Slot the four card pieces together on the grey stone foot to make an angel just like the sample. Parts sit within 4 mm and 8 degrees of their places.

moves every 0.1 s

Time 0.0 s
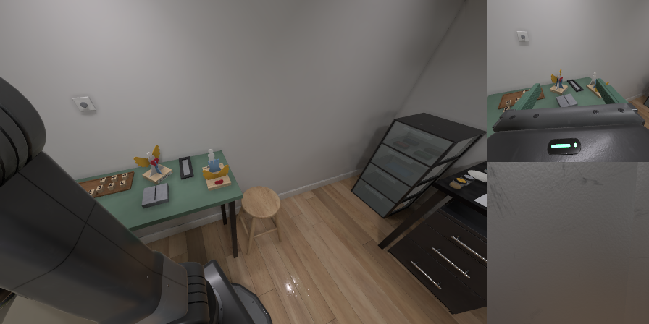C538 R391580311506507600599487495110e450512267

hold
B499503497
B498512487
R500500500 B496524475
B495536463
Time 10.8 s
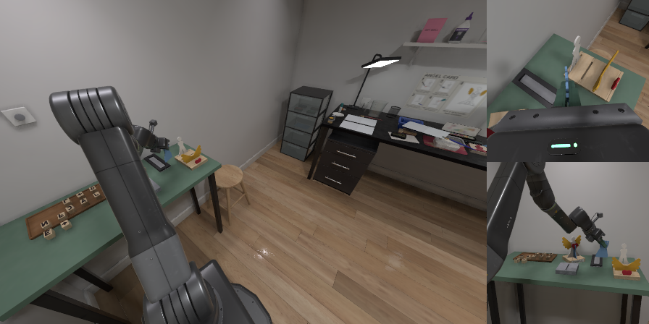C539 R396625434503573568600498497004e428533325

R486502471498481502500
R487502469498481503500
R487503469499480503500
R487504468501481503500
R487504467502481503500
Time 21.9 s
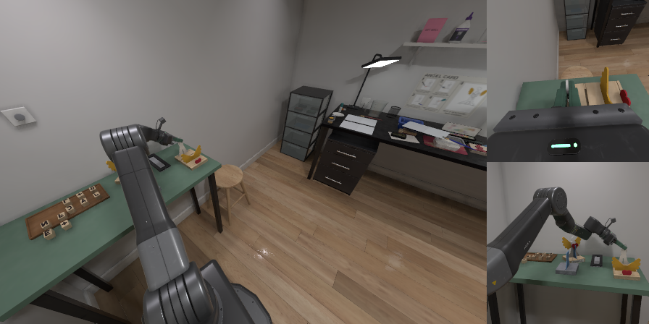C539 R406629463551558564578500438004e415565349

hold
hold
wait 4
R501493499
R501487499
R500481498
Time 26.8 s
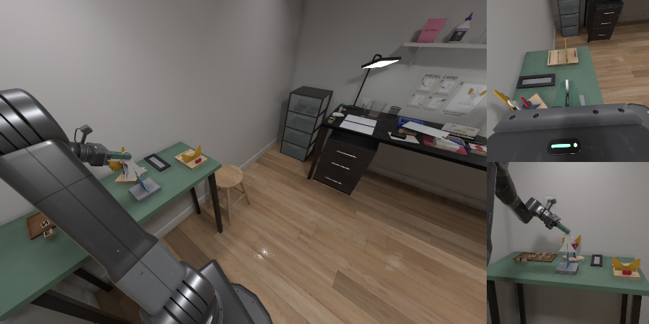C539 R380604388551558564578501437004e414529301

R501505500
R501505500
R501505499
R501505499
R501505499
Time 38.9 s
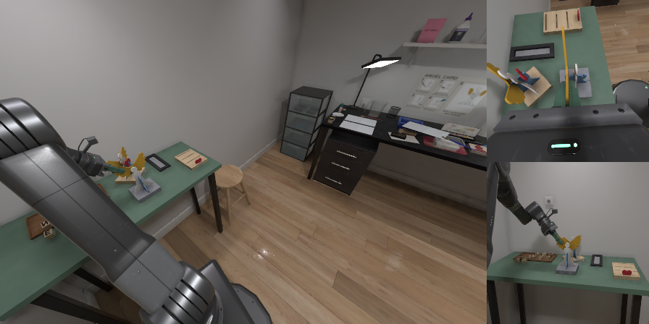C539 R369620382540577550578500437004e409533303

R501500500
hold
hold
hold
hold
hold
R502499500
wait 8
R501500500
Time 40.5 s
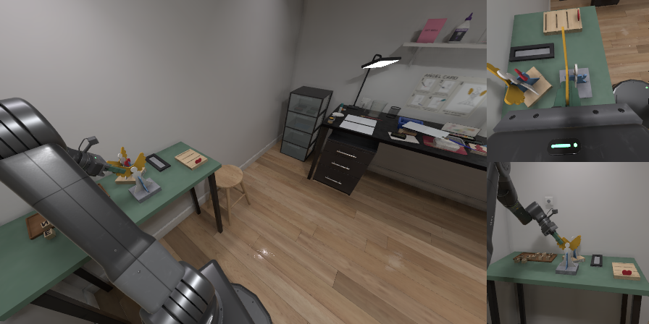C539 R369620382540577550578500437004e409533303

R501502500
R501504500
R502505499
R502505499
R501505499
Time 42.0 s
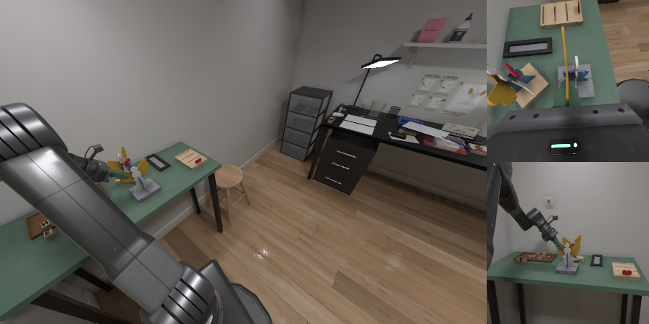C539 R369628382540577550578500437004e406535305

R501503499
R501501499
hold
hold
R501499500500500500512
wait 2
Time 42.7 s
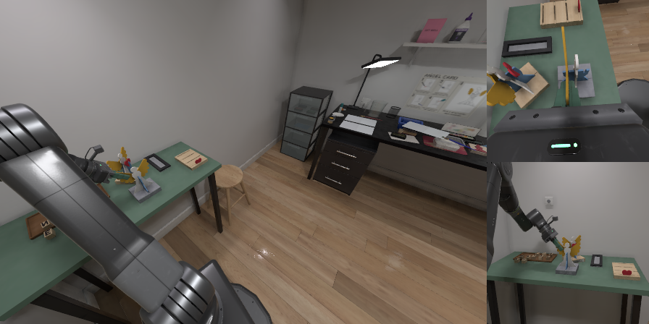C539 R369629382540577550578500437004e406535305

hold
hold
hold
R501497500
R501492500
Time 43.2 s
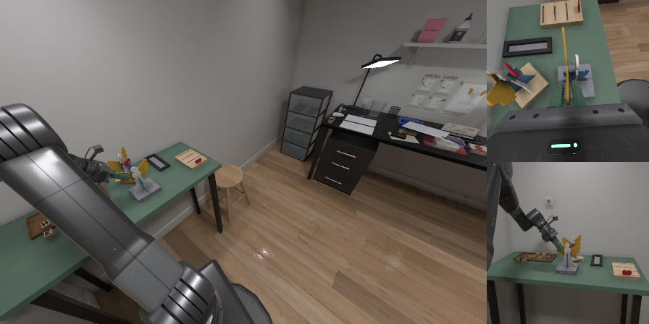C539 R369629383540577550578500437016e406535305

R502485500
R505479502
R509474506
R516472512501500499500
R523472518502500499500
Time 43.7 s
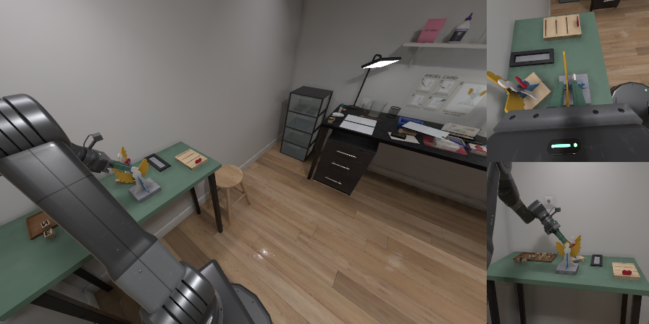C539 R373618385540576551578500437016e411531304

R531473524502500498500
R536475528503500498510
R539478530503500498500
R539483530503500497500
R538492529503500497500
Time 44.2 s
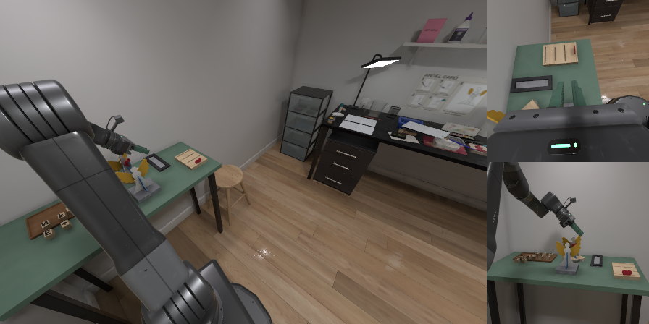C539 R393605402544572554578500437025e422527307

R536503529504500497500
R536513527504500498500
R534523526503500498500
R533531525503500497500
R532536525504500497500
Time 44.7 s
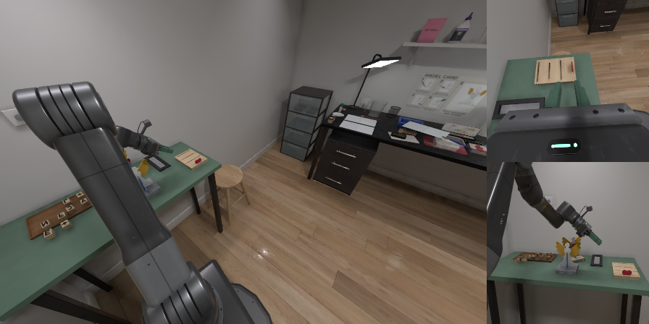C539 R410615415547567557578500437026e426529317

R531535524504499498500
R530533523503499498500
R527531520502500498500
R521526517502500499500
R515519513
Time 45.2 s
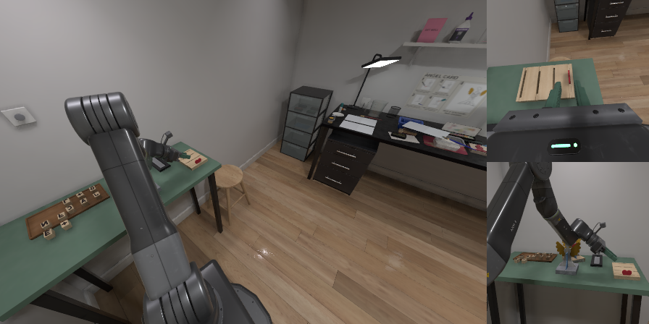C539 R425634428549562561578500438026e427537330

R510513508501500500500
R506507504
R502503501
hold
R501499499
hold
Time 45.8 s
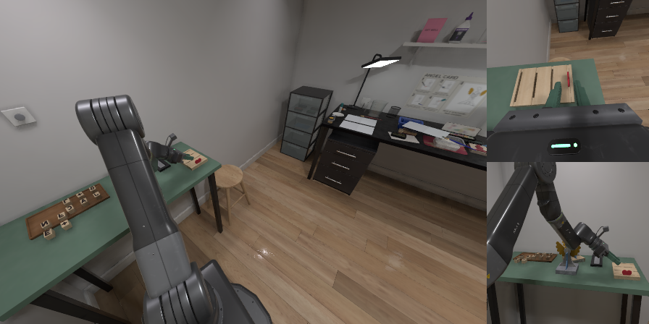C539 R427637430549562561578500437026e428539334

hold
hold
hold
R499499499
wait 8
R502504501
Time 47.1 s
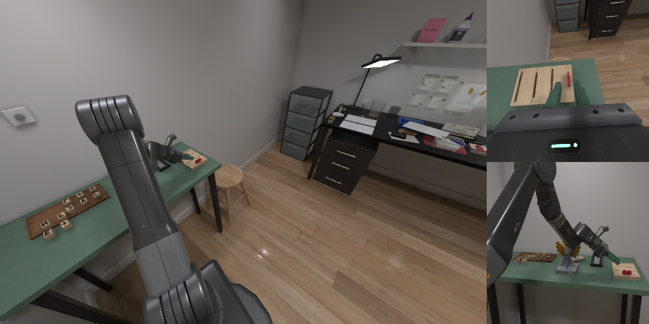C539 R427637430549562561578500437026e428539334

R505510504
R508516508
R510520510
R509519510
R507516508
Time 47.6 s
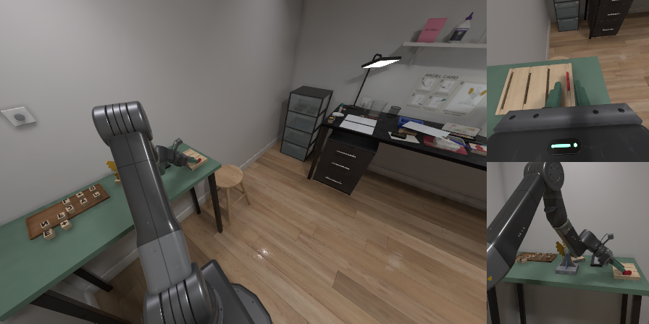C539 R431646435549562561578500437026e428545340

R505510505
R503505502
R501501500
hold
hold
R500499499500500499474
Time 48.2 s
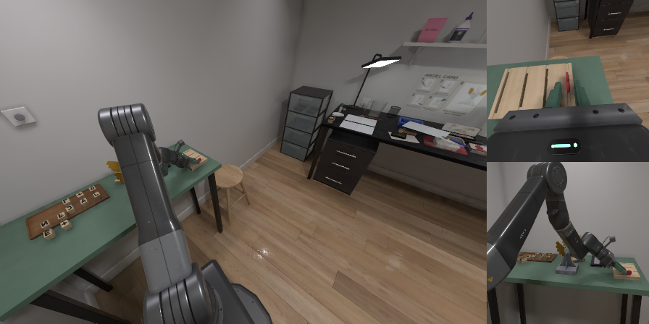C539 R432649436549562561578500437026e429547343

hold
hold
hold
hold
hold
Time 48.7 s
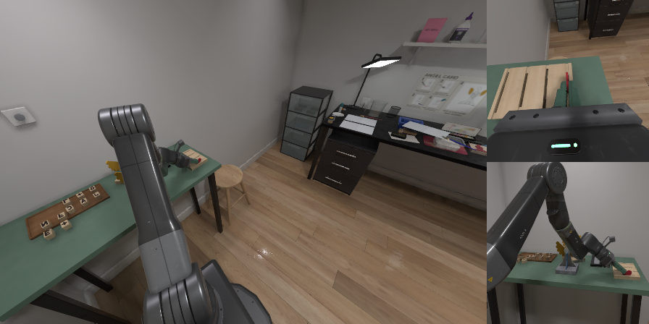C539 R432649436550562561578499437003e428547343

hold
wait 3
R500494499
R500487499
R499479498
R497474496
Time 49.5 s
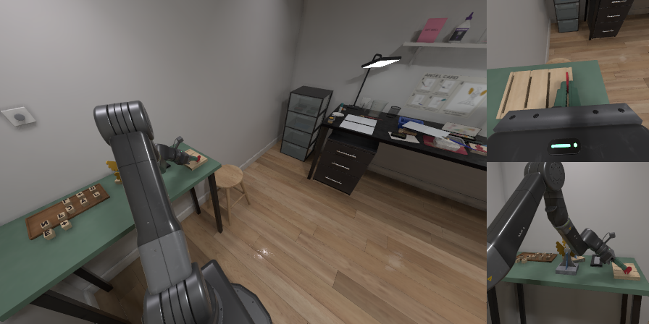C539 R432642436549562561578500437003e429545340

R492470491
R487467485
R481467477
R475469472
R470470468
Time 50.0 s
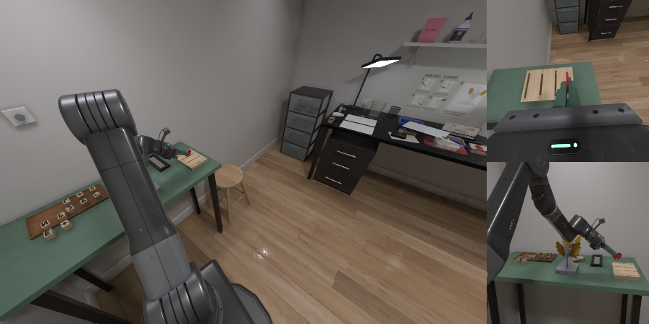C539 R422626425549562561578500438003e428535328

R468471466
R467472464
R467475463
R466481462
R465486462
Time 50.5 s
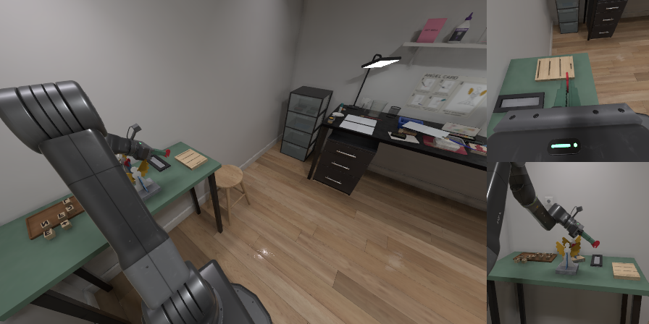C539 R405614408549562561578500438003e424528312

R463491461
R463496460
R465502461500500501500
R468506465
R474511472
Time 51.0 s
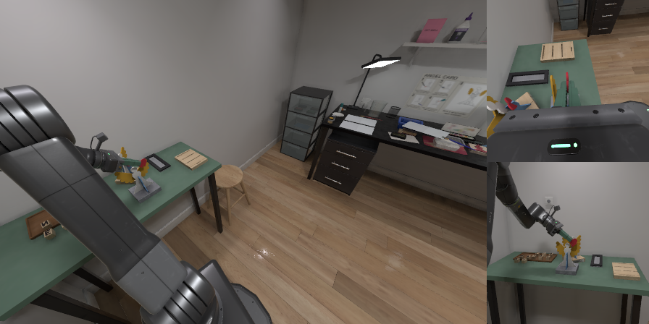C539 R386613388549562562578500438003e416528302

R481514479
R489516487
R495516493
R499511498
R500506499
